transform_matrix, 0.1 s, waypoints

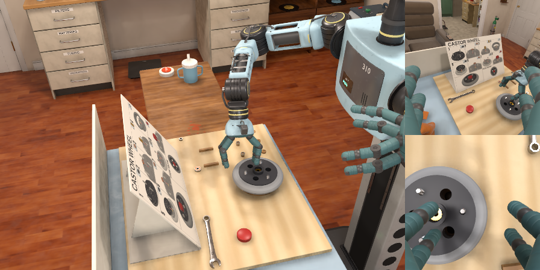R 449 -18 100, 7 45 -89, 100 -8 4, 75, tips 19 -45 129, 19 47 131, -19 47 131, -19 -47 131. L 334 345 445, 78 -55 -28, -55 -83 11, 112, tips 19 66 131, 19 -66 131, -19 -66 131, -19 66 131. Base. Camera 721 883 942, -14 -78 -62, -98 21 -4
right matrix: 0.056 0.996 0.071 0.449 0.891 -0.082 0.447 -0.018 0.451 0.038 -0.892 0.100; gripper: 0.075; thumb: 0.019 -0.045 0.129; index: 0.019 0.047 0.131; middle: -0.019 0.047 0.131; ring: -0.019 -0.047 0.131
left matrix: 0.289 -0.548 0.785 0.334 -0.066 -0.829 -0.555 0.345 0.955 0.109 -0.275 0.445; gripper: 0.112; thumb: 0.019 0.066 0.131; index: 0.019 -0.066 0.131; middle: -0.019 -0.066 0.131; ring: -0.019 0.066 0.131
base: 0.000 0.000 0.000

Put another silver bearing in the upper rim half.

right matrix: -0.521 0.843 -0.130 0.506 0.807 0.537 0.246 -0.052 0.277 0.023 -0.961 0.083; gripper: 0.036; thumb: 0.019 -0.025 0.110; index: 0.019 0.026 0.111; middle: -0.019 0.026 0.110; ring: -0.019 -0.026 0.110
left matrix: 0.288 -0.549 0.785 0.334 -0.066 -0.829 -0.555 0.346 0.955 0.108 -0.275 0.445
base: 0.000 0.000 0.001
